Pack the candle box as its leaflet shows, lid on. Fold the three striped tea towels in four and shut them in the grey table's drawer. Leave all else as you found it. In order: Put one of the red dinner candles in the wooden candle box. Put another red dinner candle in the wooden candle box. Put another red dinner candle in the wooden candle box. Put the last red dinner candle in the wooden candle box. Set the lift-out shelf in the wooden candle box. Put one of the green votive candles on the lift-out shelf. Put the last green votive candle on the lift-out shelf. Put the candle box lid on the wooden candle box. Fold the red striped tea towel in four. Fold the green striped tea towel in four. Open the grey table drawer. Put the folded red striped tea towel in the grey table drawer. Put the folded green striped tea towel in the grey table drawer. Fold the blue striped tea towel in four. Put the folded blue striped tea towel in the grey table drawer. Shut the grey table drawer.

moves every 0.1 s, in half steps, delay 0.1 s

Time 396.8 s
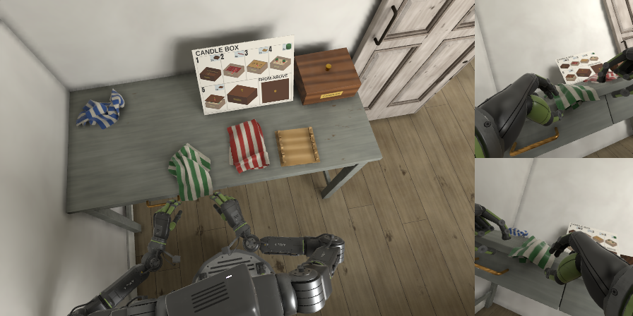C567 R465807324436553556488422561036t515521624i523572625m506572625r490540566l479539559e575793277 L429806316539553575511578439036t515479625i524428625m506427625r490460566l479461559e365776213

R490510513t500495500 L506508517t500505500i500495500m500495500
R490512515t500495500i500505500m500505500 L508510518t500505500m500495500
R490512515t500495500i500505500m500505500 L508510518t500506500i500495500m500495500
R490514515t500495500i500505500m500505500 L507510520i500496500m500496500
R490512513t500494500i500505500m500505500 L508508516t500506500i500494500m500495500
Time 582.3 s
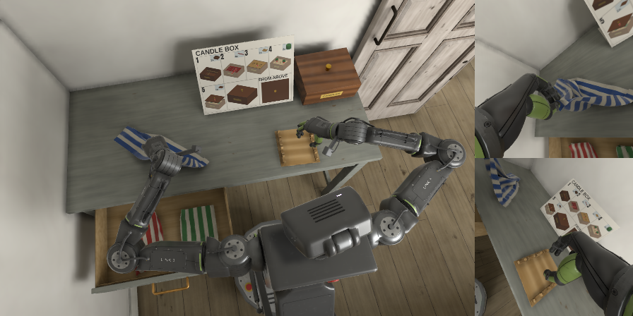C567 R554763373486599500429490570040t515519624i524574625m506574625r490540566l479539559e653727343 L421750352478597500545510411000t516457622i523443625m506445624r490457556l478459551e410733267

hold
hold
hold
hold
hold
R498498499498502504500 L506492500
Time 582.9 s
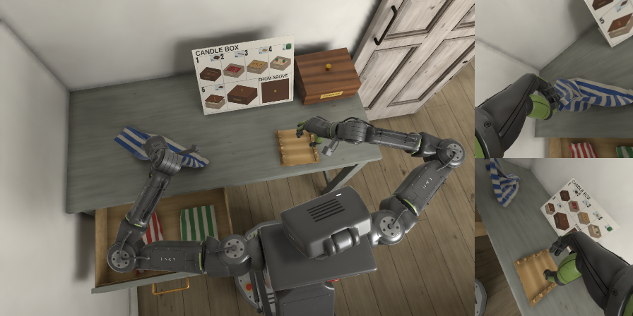C567 R554763374486599499429490570040t515519624i524574625m506574625r490540566l479539559e653727343 L421750352478597500545510411000t516457622i523443625m506445624r490457556l478459551e410733267

R495500502497504507500t500501500i500499500 L512488503502502501500
R488502504494506510500 L521478506503504503500
R481504503489510515500 L529470510503506503500
R476506505487512521500t500505499i500498499m500497499r500500499 L536464513503506503500
R473506508486514524500t500501500i500499500m500499500 L540460514505506504500
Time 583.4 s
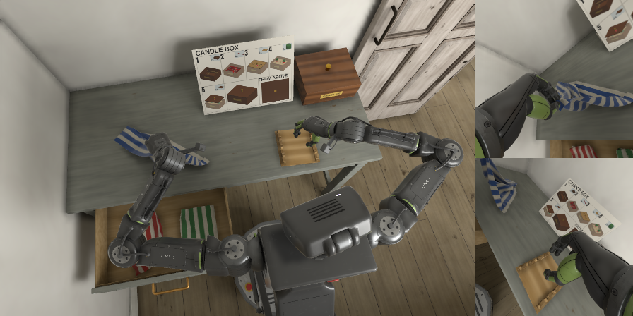C567 R550764375476597494435488575039t515520624i524573625m506574625r490540566l479539559e652730344 L426745354476597502542512410000t517457622i523443625m506445624r490457556l478459551e411734274

R473508508483514525500t500504500i500498500m500498500 L543458516504508506500
R474508506483514525500t500499500i500501500m500501500 L543458516504508506500
R472508506486516524500t500504500i500499500m500498500 L541458515505508504500
R471508508486516524500t500499500i500501500m500500501 L541458515505508504500
R471508508486514524500t500504500i500498500m500498500 L541458515505508504500e514482545
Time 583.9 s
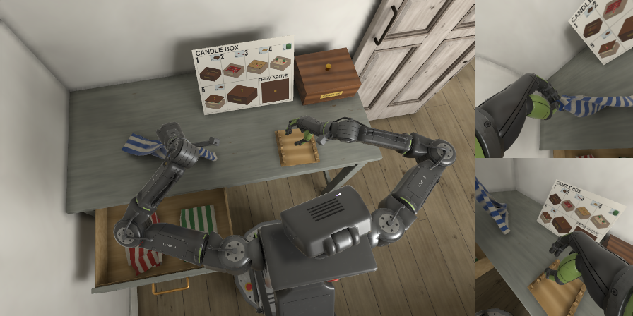C567 R540766377453587485449487585033t515524624i524572625m506572625r490540566l479539559e650737346 L437734359472596508535518408000t517457622i523443625m506445624r490457556l478459551e414732289

R472508506486514524500t500499500i500501500m499500500 L541458515505508504500e511468532
R472508506485516526500t500504499i500498500m500498499 L541458515505508504500e511458526
R472508506483516525500t500499500i500501500m501500500 L541460515505508504500e514456525
R472508506484514524500t500503500i500498500m500498500 L541460515505508504500e514456523
R471508508486514524500t500499500i500498500 L539458516505508504500e516452519
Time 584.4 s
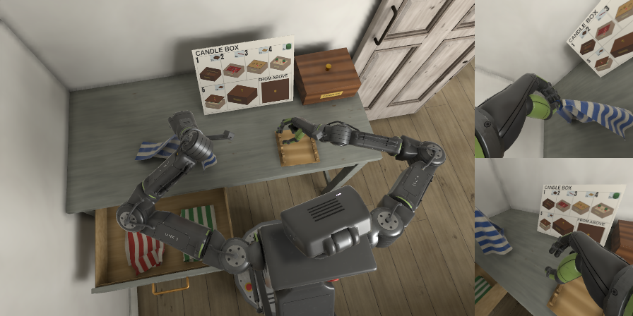C567 R531768379431570481464491593030t515526624i524571625m507571625r490540566l479539559e647745347 L448723364469594515527524407000t517457622i523443625m506445624r490457556l478459551e417721297

R469510507486516524500t500504500m500498500 L541458517505508504500e519456523
R470510505486516524500t500499500i500498500m500499500 L541460515505508504500e520458521
R474508505486514523500t500503500i500499500m500498500 L536464513505506504500e518464518
R477506504488510519500t500498500m500499500 L530468510505506504500e516468513
R485504500493508512500 L523476507e510474506
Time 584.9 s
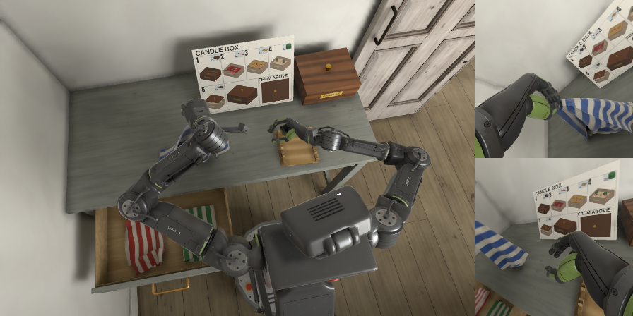C567 R522770381415550482478498598026t515528624i524569625m506568625r490540566l479539559e642758347 L458713369466592521520528406000t517457622i523443625m506445624r490457556l478459551e422710302

R491502501497506507500m500501500 L514484502502502501500e507482503
R496500498498502504500 L507492499e502494501
Le500498500
R501498498
hold
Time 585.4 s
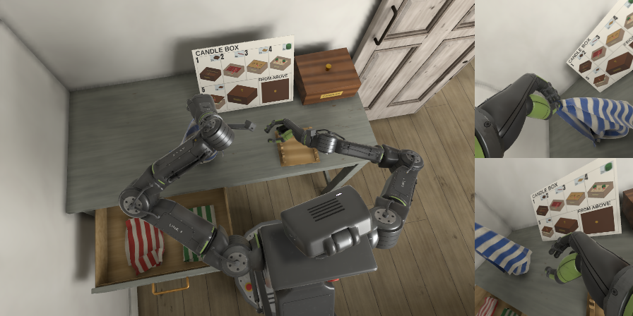C567 R520771382413546484482500598028t515526624i524569625m506569625r490540566l479539559e641760347 L461710370466591522518529406000t517457622i523443625m506445624r490457556l478459551e423708302

hold
hold
hold
L500498496
hold
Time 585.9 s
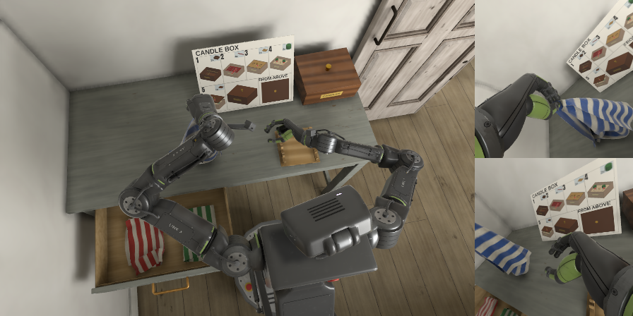C567 R520771382413546484482500598028t515526624i524569625m506569625r490540566l479539559e641760347 L461711370466591522518529406000t517457622i523443625m506445624r490457556l478459551e423708302

hold
hold
hold
hold
hold
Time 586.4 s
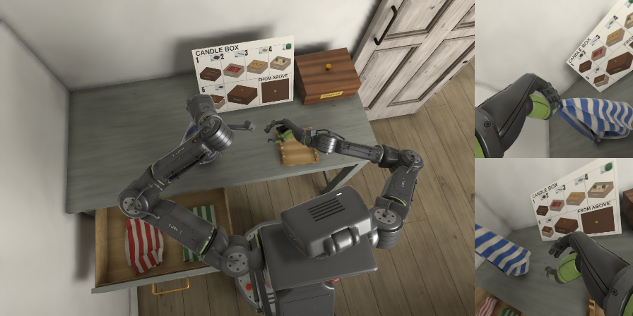C567 R520771382413546484481500598028t515526624i524569625m506569625r490540566l479539559e641760347 L461711370466591522518529406000t517457622i523443625m506445624r490457556l478459551e423708302

hold
hold
hold
hold
hold
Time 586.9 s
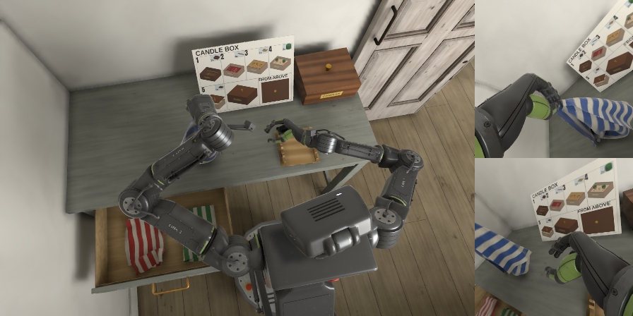C567 R520771382413546484482500598028t515526624i524569625m506569625r490540566l479539559e641760347 L461711370466591522518529406000t517457622i523443625m506445624r490457556l478459551e423708302

hold
hold
hold
hold
hold
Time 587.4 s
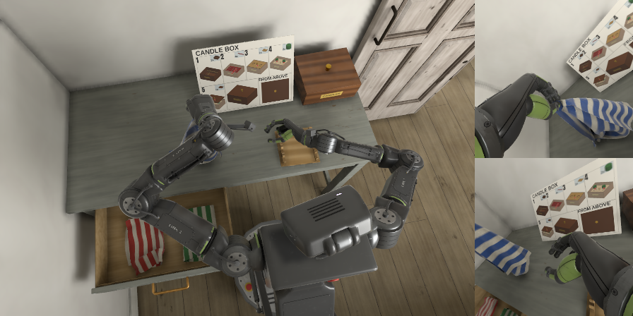C567 R520771382413546484482500598028t515526624i524569625m506569625r490540566l479539559e641760347 L461711370466591522518529406000t517457622i523443625m506445624r490457556l478459551e423708302

hold
hold
hold
hold
hold
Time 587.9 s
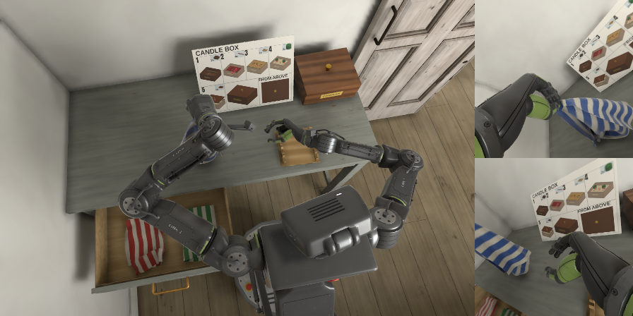C567 R520771382413546484482500598028t515526624i524569625m506569625r490540566l479539559e641760347 L461711370466591522518529406000t517457622i523443625m506445624r490457556l478459551e423708302

hold
hold
hold
hold
hold
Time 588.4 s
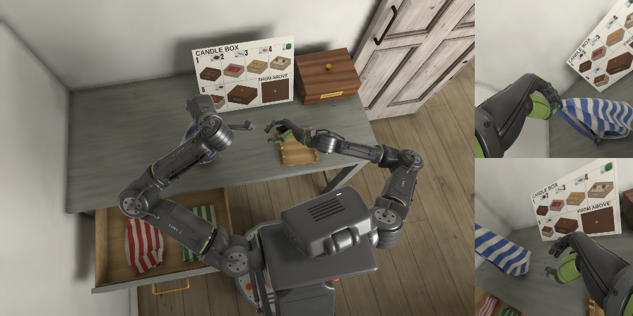C567 R520771382413546484482500598028t515526624i524569625m506569625r490540566l479539559e641760347 L461711370466591522518529406000t517457622i523443625m506445624r490457556l478459551e423708302

hold
hold
hold
hold
hold
hold
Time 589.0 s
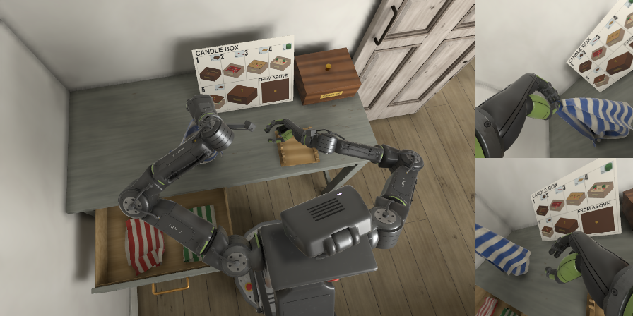C567 R520771382413546484482500598028t515526624i524569625m506569625r490540566l479539559e641760347 L461711370466591522518529406000t517457622i523443625m506445624r490457556l478459551e423708302

hold
hold
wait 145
R502498496500502500500 L502496501502498501500
R502498494499504502500 L503496503503494499500
R502496490499508502500 L506494507501490498500
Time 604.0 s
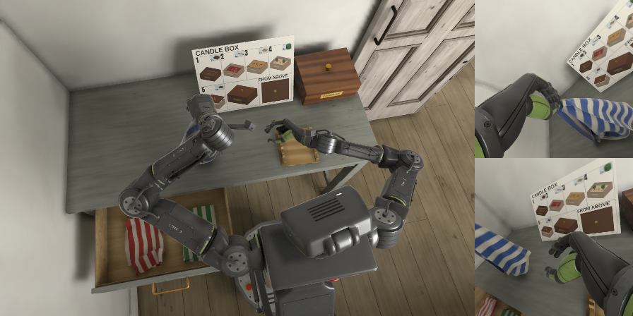C567 R520771381412545485483500599028t515526624i524569625m506569625r490540566l479539559e641761346 L461710371466591522520530407000t517457622i523443625m506445624r490457556l478459551e423707302

R501496487500510500500 L506492511502486496500e514482512
R503498486500512500500 L507490514504482495500e518472509
R502496484501516503500 L508490516504478495500e521468511
R502494484501516503500 L508490516504478495500e523466512
R502496484501516503500 L508490518504478495500e526464511
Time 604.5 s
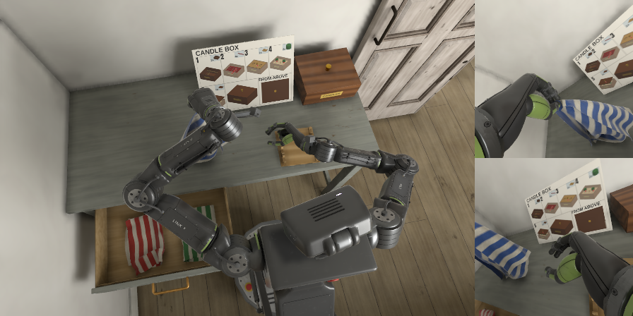C567 R521770378410544496496500600028t515526624i524569625m506569625r490540566l479539559e639768344 L462709375466592519537531413000t517457622i523443625m506445624r490457556l478459551e429700306

R502496484502516501500 L508490518504478495500e526466511
R502496484500516500500 L508490516504478495500e528468511
R502494484499516502500 L508490516505478493500e529468510
R503496482499516502500 L508490518505478493500e530468510
R502496484502516501500 L506490518506478496500e533468509
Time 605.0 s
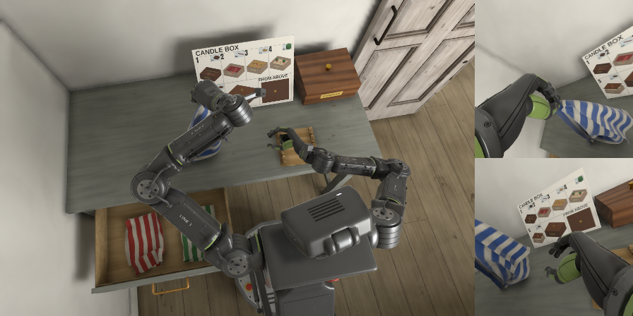C567 R522770375410543510511500599028t515526624i524569625m506569625r490540566l479539559e634774343 L464707381468594515557531424000t517457622i523443625m506446624r490457556l478459551e437691308

R502496484501514503500 L507490516506478496500e535468510
R502496484499514502500 L508490516504478495500e537470511
R502496484500516500500 L508490518504478495500e539470511
R501496483502516501500 L508490518505478493500e539472510
R502496486501516503500 L507490516505478493500e539474510
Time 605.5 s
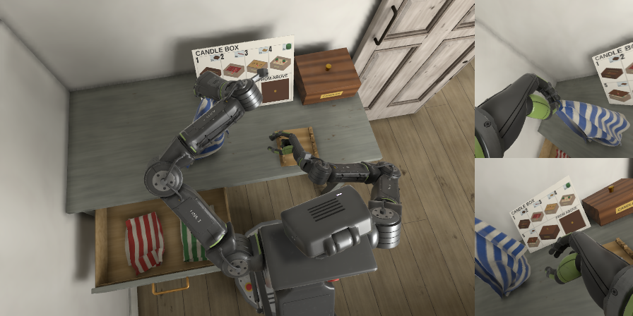C567 R522769371412542524526499597028t515526624i524569625m506569625r490540566l479539559e627780342 L466704386470595512573531440000t517457622i523443625m506446624r490457556l478459551e447682311

R502496486499514502500 L505490513504480495500e537482511
R502496486499512502500 L506490511503484497500e532486511
R502498490500508500500 L505494509503488499500e523490507
R500498494500506500500 L502496505503494499500e516490502
L502496501501498498500
